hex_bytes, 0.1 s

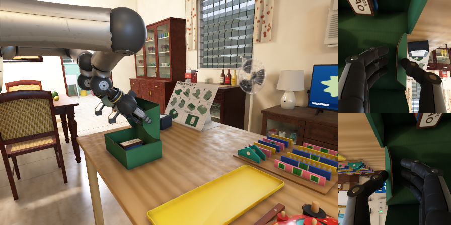R -109 230 795, 58 70 42, -59 0 81, 24, tips 0 -21 144, 23 20 146, 0 20 146, -23 20 147. L -212 226 928, 58 69 43, -59 -1 81, 23, tips 0 21 144, 23 -21 147, 0 -20 146, -23 -20 146. Base. Camera 411, -1 25 97, 100 4 0

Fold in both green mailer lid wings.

8177B57587A67FA7B99B08007B07FF80082B80080082D80080082B80080F8477558507F683D9C180084C7FF8007D18028007D58008007D1802800800800
